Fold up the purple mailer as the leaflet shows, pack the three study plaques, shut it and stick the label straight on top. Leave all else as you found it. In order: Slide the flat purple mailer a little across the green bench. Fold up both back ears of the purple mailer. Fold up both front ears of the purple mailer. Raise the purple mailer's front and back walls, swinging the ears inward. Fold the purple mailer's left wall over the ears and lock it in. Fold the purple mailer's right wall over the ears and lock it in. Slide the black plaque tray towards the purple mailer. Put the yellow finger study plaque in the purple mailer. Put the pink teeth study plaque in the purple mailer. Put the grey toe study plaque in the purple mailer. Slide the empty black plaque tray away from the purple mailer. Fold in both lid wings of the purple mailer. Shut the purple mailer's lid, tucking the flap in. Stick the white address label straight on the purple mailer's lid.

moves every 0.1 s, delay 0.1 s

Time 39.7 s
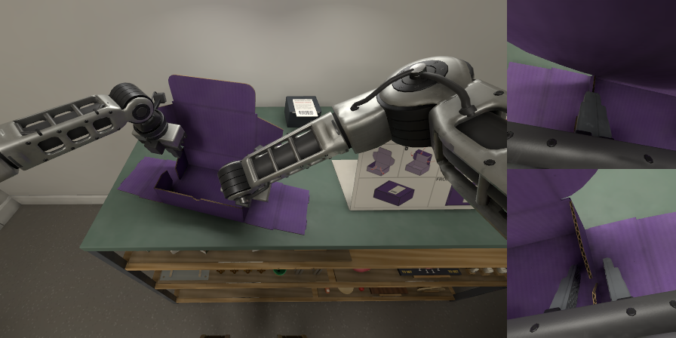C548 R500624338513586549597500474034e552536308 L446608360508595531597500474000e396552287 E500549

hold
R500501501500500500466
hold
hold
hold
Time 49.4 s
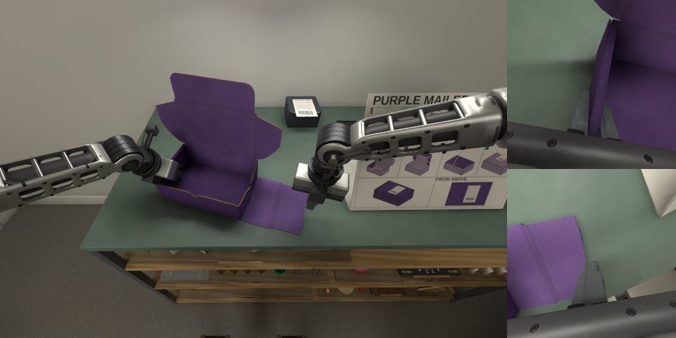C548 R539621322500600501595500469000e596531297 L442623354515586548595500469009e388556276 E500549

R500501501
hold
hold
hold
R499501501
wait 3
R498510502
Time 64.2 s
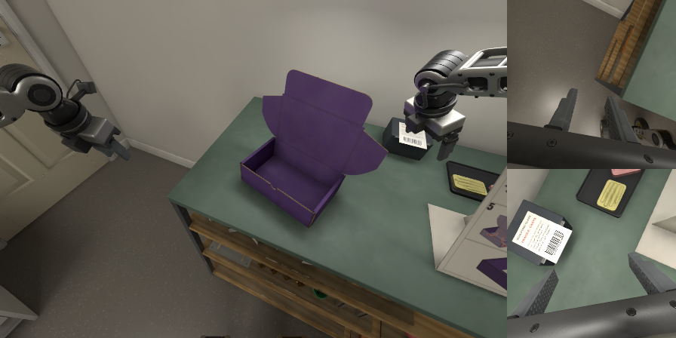C549 R615592352547588510521500402100e610517283 L415595346508596527597499475040e379540268 E500549

R522500480500505500500 B500500525
R522500479500505500500e513498483 L499500499499499500500 B500500526
R522500478499505500500 B500500526
R521500478499505500500 B500500526
R521500477500505500500 B500500526
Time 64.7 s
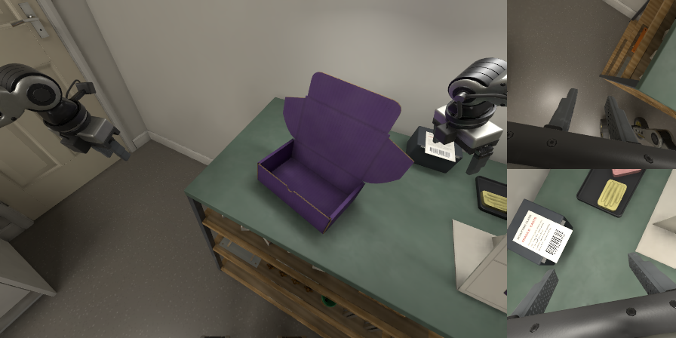C549 R627592341548588505512500401100e617516274 L415595345507596526597499476040e379540268 E500549

R521500477500505500500 B500500526
R520500476500505500500 B500500526
R520500476500506500500 B500500526
R520500476500506500500 B500500526
R519500475500505500500 B500500526
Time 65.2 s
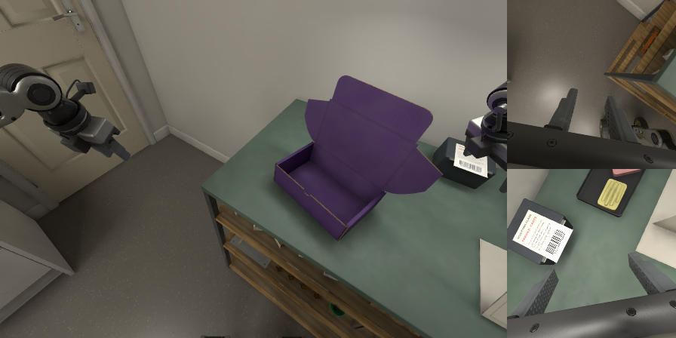C549 R637592328548588501502500400100e624519262 L415595345507596526597499476040e379540268 E500549

R518500475500505500500 B500500525
R518500475500505500500 B500500525
R518500474499505500500 B500500525
R516500475499505500500 B500500525
R516500475500505500500 L501500501 B500500525
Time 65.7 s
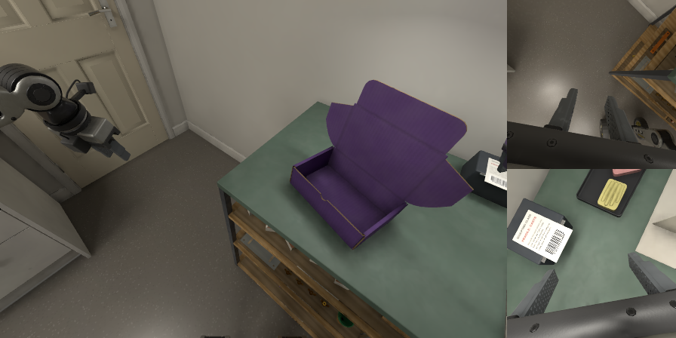C549 R647592315547588496493499400100e629525248 L415595345507596526597499476040e379540268 E500549

R516500475500505500500 B500500524
R515501474500505500500 B500500524
R514501475500505499500 B500500524
R513500475500505499500 B500500524
R512500474500505500500e498520477 L501500500 B500500523
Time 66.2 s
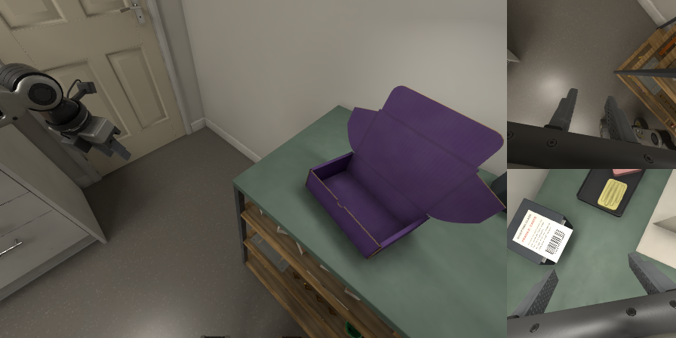C549 R655593302547588492484500401100e631533234 L415595346507596526597499476040e379540268 E500549

R512500474500505500500e497521478 L502500501500501500500 B500500522
R512501475500505500500e496520479 B500500522
R512500475499505500500e495518480 L501500501 B500500522
R510500476499504500500 B500500521
R509500476500504500500 L501500501 B500500520
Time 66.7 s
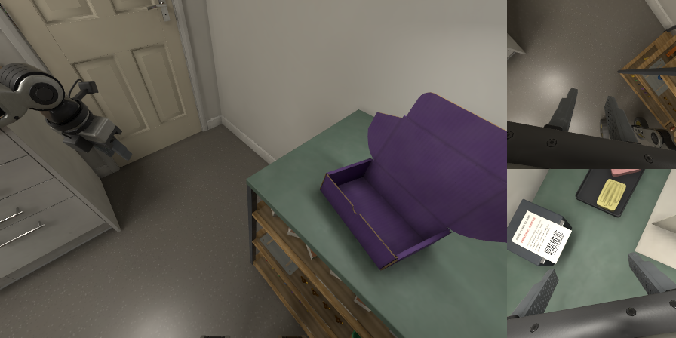C549 R661593288546588488475500403100e629544223 L416595346508596526597499475040e379540268 E500549

R509501475500504500500 B500500520
R509500477500504500500e493514484 L501500500 B500500520
R508500478500504500500 L501500500 B500500519
R508500478500504500500 L501500501 B500500518
R507500477499504500500 L501500502 B500500517
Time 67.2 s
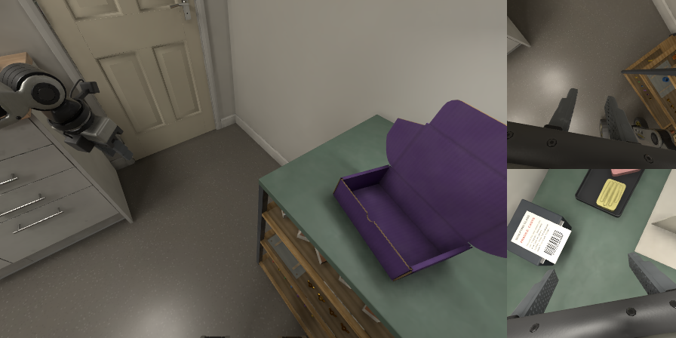C549 R666593276545588485469500405100e625550214 L416595346508596526597499475040e379540268 E500549

R506500478499504500500e493508487 L501500501500501500500 B500500517
R506500480500504499500e493509488 L502500501 B500500516
R506500481500504499500e493508488 B500500516
R505500481500503500500 L501500501 B500500515
R504500482500503500500 L501499501 B500500514
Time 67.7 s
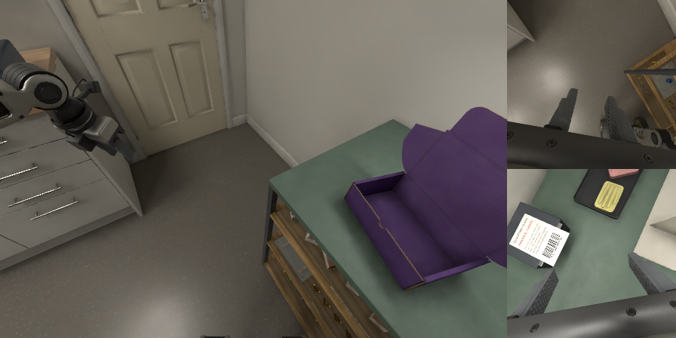C549 R669593264544588482462500408100e622554207 L417595347508596526597499474040e380540269 E500549

R504500482500503500500 L502500501 B500500513
R504501483500503500500 L502500501 B500500513
R504500485500503500500e494505492 L502500501500501500500 B500500512
R503500485e494505493 L501500501 B500500511
R503500486500502500500e495504493 L502500501 B500500510
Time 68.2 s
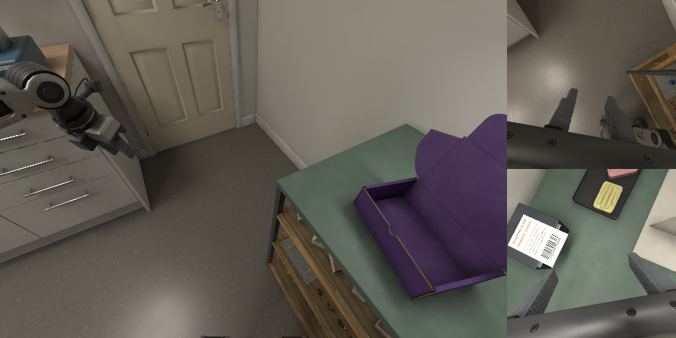C549 R671593256543588480457500410100e619556202 L418595347508596526596499473040e380540270 E500549

R502500486499503500500e496502493 L502500501 B500500509
R502500488e496502494 L502500501 B500500509
R502500489500502500500 L501500501 B500500508
R502500490 L501500501 B500500507
R502500490500502500500 L502500501500501500500 B500500506
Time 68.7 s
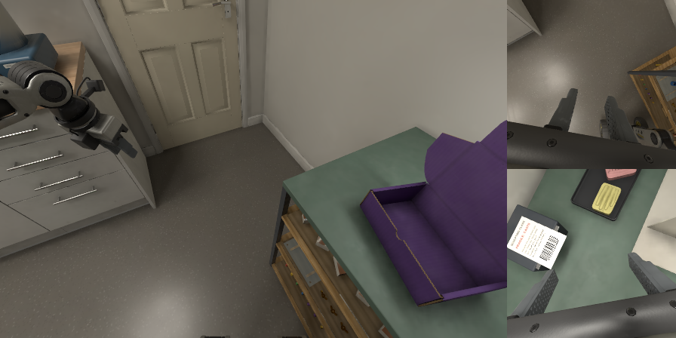C549 R672593249542588478454500411100e616557198 L419595348508596526596499473040e380540270 E500549

R501500491 L502500502 B500500505
R501500492500502500500 B500500504
R501500494 L502500501 B500500503
R501500495 L502500501 B500500503
R500500496 L502500501
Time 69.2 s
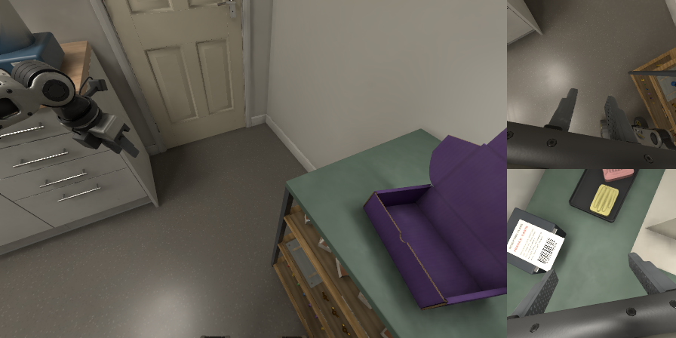C549 R673593245542588477451500413100e615557196 L420595348508596526596499472040e381541271 E500549

R500500497500501500500 L502500501500501500500
R500500497 L502500501
L502500501
R500500498e498504500
hold
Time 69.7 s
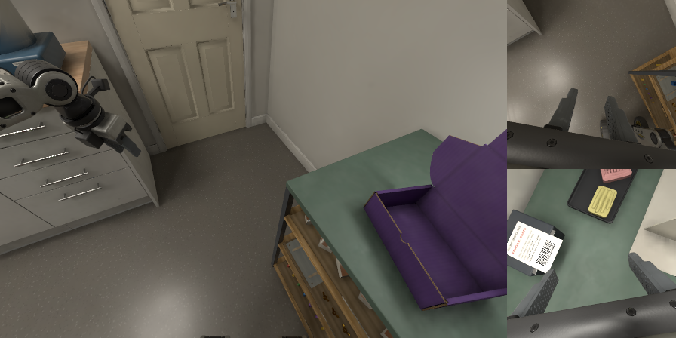C549 R673593243541588476451500413100e614557195 L421595349509596526596499471040e381541271 E500549

hold
R500500500 L500500500
Re502492497
Re504480493
Re506473493
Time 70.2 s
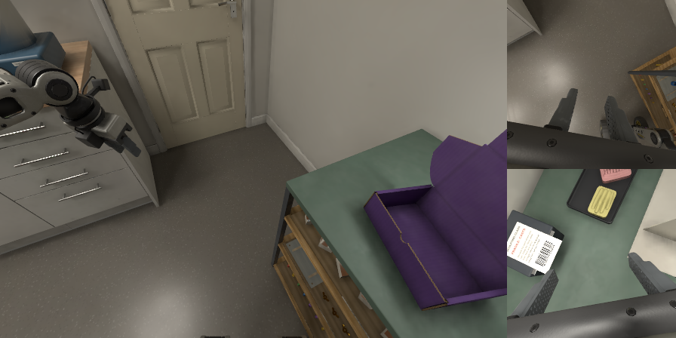C549 R673593243541588476451500413100e614557195 L421595349508596526596499471040e381541271 E500549

Re506471494
Re505471495
Re505469497
Re504470498
Re504473501
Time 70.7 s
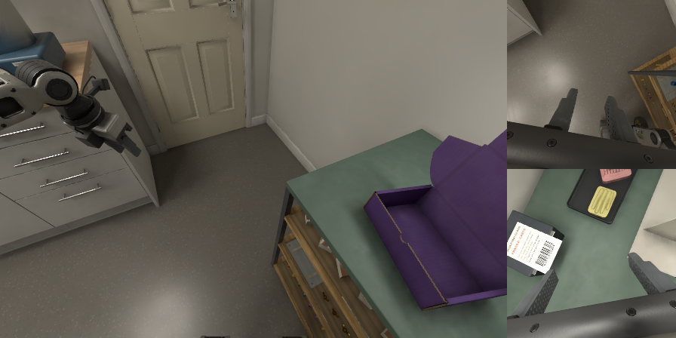C549 R673593243542588476451500413100e617541192 L421595349509596526596499471040e381541272 E500549

Re503473501
Re503471504 Le500500500
Re503471505
Re502473506
Re502474508
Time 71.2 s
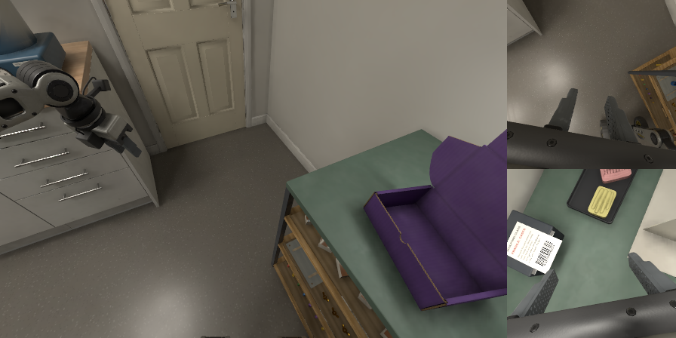C549 R673593243541588476451500413100e619527193 L421596349509596526596499471040e381541271 E500549

Re501475508
Re501473511
Re501474513
Re500475513
Re500476514
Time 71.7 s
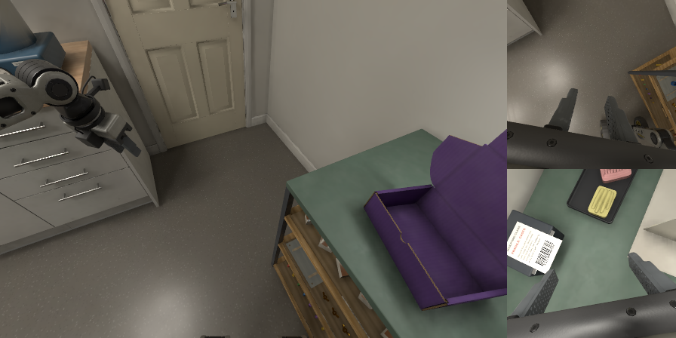C549 R673593243541588476451500413100e620513199 L421595349508596526596499471040e381541271 E500549

Re499477515
Re499478517
Re498478518
Re498480519
Re498481520
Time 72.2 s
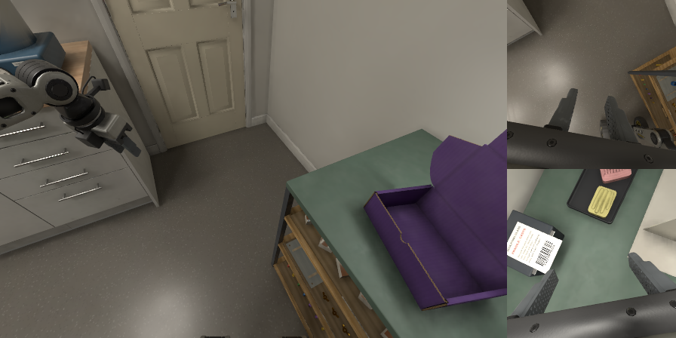C549 R673593243541588476451500413100e619501208 L421595349508596526596499471040e381541272 E500549

Re498482521
Re497482523
Re496484524
Re496485525
R500500500e496487525
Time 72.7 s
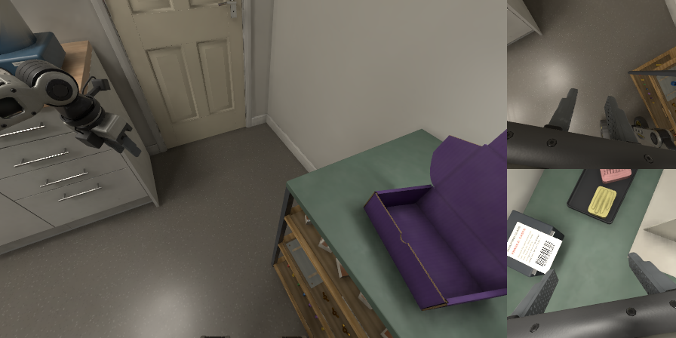C549 R673593243541588476451500413100e618491219 L421595349508596526596499471040e381541272 E500549

Re496490520
hold
hold
hold
hold
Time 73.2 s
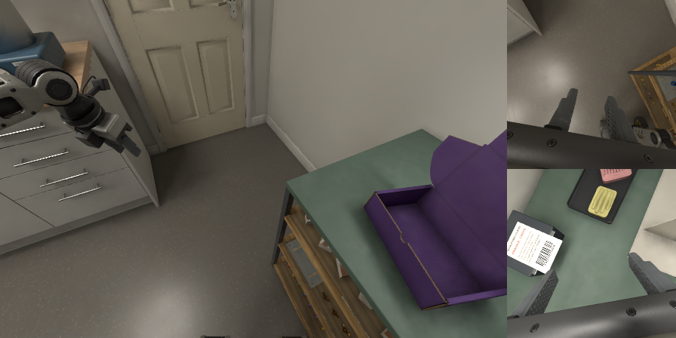C549 R673592243541588476451500413100e617487227 L421595349509596526596499471040e381541272 E500549

hold
E493500
E472499
E442498
E408496
E379495
E359494
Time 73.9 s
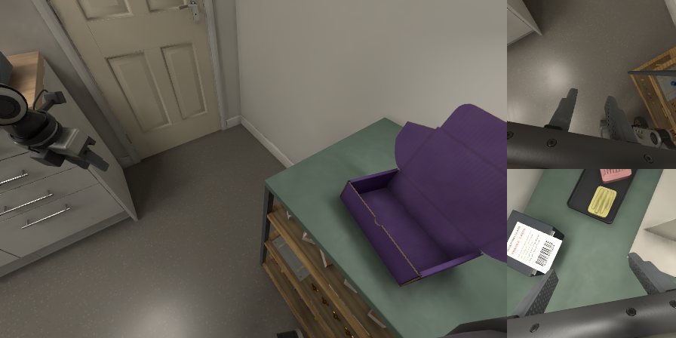C548 R667593276545588485469500405100e615487249 L399595331503596527600499490040e376541248 E489548

E350494
E353494
E368494
E394495
E428497
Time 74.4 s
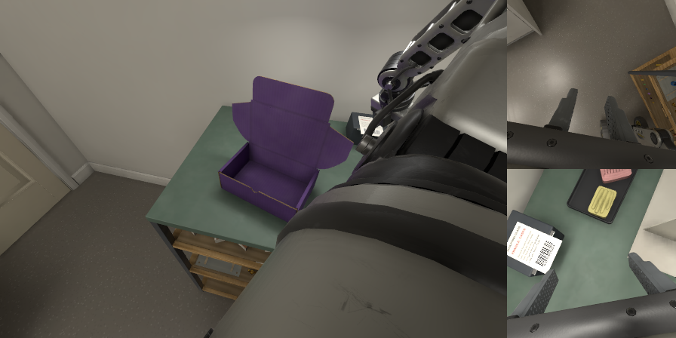C546 R591593378543588520542500409100e571488323 L358596234484596522579499561040e399541157 E446546

hold
hold
hold
hold
hold
